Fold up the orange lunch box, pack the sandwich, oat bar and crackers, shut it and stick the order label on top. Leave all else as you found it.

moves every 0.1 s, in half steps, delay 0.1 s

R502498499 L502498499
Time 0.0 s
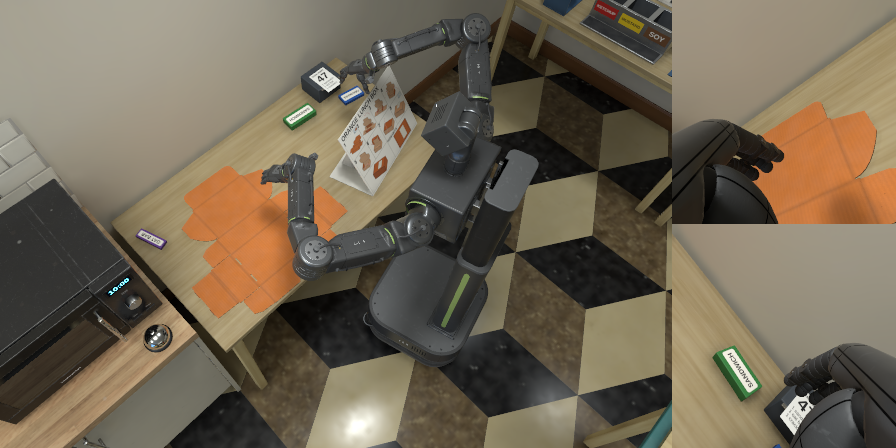C560 R500838578500600500414500551081t513490603i518589604m503590605r489590602l476588586e593795592 L442856491500600500586500449081t513510603i518411604m503410605r489410602l476412586e472810403

R502494499 L502494499
R502480499e497482499 L502480499e499482503
R502462499e497464499 L502462499e499466503
R502442499e497448499 L502442499e501448502
R504436498e497444499 L504436498e501444502
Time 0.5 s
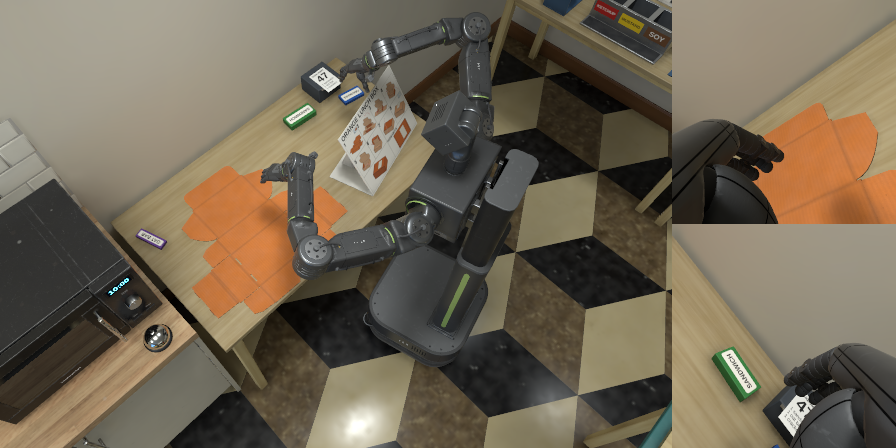C560 R500836578500600500414500551081t513490603i518589604m503590605r489590602l476588586e593793592 L441854491500600500586500449081t513510603i518411604m503410605r489410602l476412586e472808403

R504438498e498446501 L502438499e499444503
R502440499e498444501 L502440499e499444503
R502442499e498444501 L502442499e499444503
R502448499e496444502 L502448499e498446501
